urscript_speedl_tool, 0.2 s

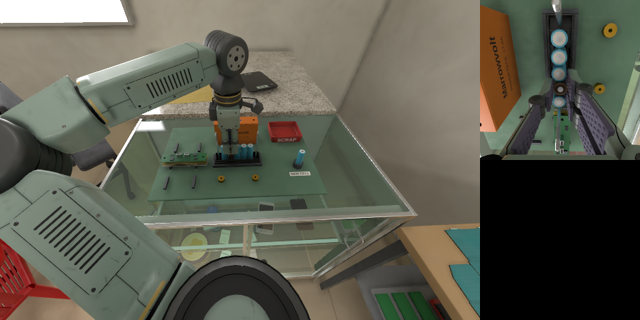R -28 355 395, 0 100 2, 5 2 -100, 16. Base. Head -3 47. Camera 433, 0 73 69, 100 0 0

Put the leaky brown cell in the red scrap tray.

speedl(in_tool([0.001, -0.001, -0.055, 0.00, 0.00, 0.00]), a=5)
rq_move(228)
set_base([0.000, 0.000, 0.00])
set_head([0.00, 0.00])
